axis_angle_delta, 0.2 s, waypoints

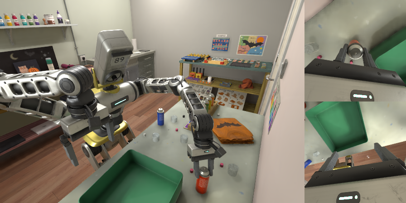R 358 -298 312, 0 0 -100, 0 -100 0, 110. L 595 -14 103, 20 -17 -97, -66 -75 0, 44. Base. Camera 718 -447 632, -58 68 -45, 77 64 -4

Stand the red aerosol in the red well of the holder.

right position: 0.0 0.0 0.0
left position: -0.1 0.2 0.7; rotation: -0.72 -0.67 -0.18 0.1; gripper: 2.8
